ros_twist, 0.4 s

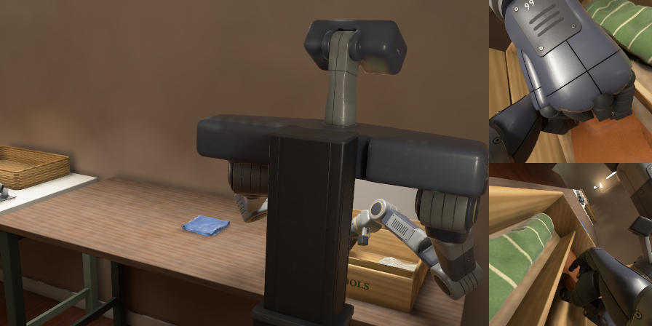R 515 133 866, 29 20 -94, -6 98 19, 24, tips 15 20 125, 15 74 125, 7 43 74, -10 40 66, -22 39 60. L 592 133 846, 12 31 -94, -4 95 31, 0, tips 16 -35 126, 18 -51 126, 6 -45 63, -10 -43 56, -22 -42 51. Base. Camera -928 -280 1538, 86 44 -25, 46 -89 2

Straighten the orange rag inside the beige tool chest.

right_twist: {linear: {x: -0.002, y: -0.004, z: -0.005}, angular: {x: -0.02, y: 0.01, z: 0.00}}
right_gripper: {position: 0.024}
right_thumb: {thumb_x: 0.000, thumb_y: 0.000, thumb_z: 0.000}
right_index: {index_x: 0.000, index_y: 0.000, index_z: 0.000}
right_middle: {middle_x: 0.000, middle_y: 0.000, middle_z: 0.000}
right_ring: {ring_x: 0.000, ring_y: 0.000, ring_z: 0.000}
right_little: {little_x: 0.000, little_y: 0.000, little_z: 0.000}
left_twist: {linear: {x: 0.000, y: 0.000, z: 0.000}, angular: {x: 0.00, y: 0.00, z: 0.00}}
left_gripper: {position: 0.000}
left_thumb: {thumb_x: 0.000, thumb_y: 0.000, thumb_z: 0.000}
left_index: {index_x: 0.000, index_y: 0.000, index_z: 0.000}
left_middle: {middle_x: 0.000, middle_y: 0.000, middle_z: 0.000}
left_ring: {ring_x: 0.000, ring_y: 0.000, ring_z: 0.000}
left_little: {little_x: 0.000, little_y: 0.000, little_z: 0.000}
cmd_vel: {linear: {x: 0.000, y: 0.000}, angular: {z: 0.000}}
